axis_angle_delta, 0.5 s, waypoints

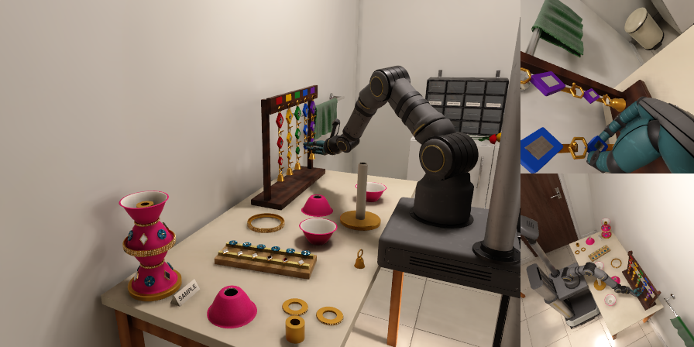R 575 -381 151, 100 -2 0, -1 -76 -65, 9, tips 13 23 105, 13 51 105, 5 38 53. Base. Camera 17 1027 537, 46 -83 -31, -88 -47 -3

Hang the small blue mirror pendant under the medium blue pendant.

position: -1.6 0.0 0.1; rotation: -0.59 0.81 0.00 3.5; gripper: 1.4; thumb: 0.0 -0.3 0.0; index: 0.0 0.3 0.0; middle: 0.0 -0.1 0.1
base: 0.0 0.0 0.0
